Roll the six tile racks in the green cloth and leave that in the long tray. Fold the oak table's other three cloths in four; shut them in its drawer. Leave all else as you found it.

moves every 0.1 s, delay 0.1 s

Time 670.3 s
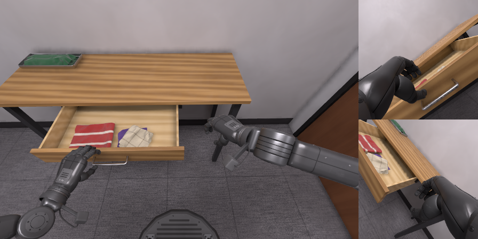C552 R531620324486596525453471584031t515524624i521569625m504570626r488570622l473572609e624585262 L425638306508573568491568427040t515480624i521426625m504425625r488425622l472423609e364571233 E500550

R522498509502510500500 L507520492512491499500
R518499507501507500500 L506521496510493499500
R515500506500505500500 L505523499507495500500
R512500505500504500500 L505524501506497500500
R508500504 L504521502504498500500e514525493
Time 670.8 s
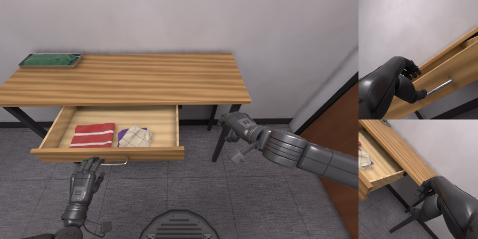C552 R541619327489595529466469589031t515524624i521569625m504570626r488570622l473572609e627582259 L427648304499560580500580440040t515480624i521426625m504425625r488425622l472423609e372591230 E500550

R505500502 L503516502
L501509502501499500500
R501500501
hold
hold
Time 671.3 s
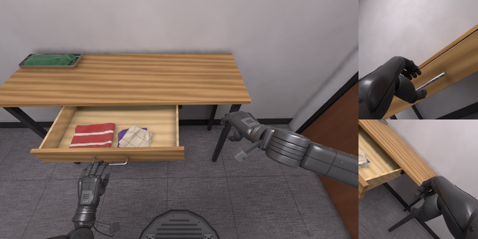C552 R543620328489595529467469589031t515524624i521569625m504570626r488570622l473572609e628581258 L428654304498557582502582443040t515480624i521426625m504425625r488425622l472423609e375596228 E500550

hold
hold
R499500502 L499500502
L498501502
hold
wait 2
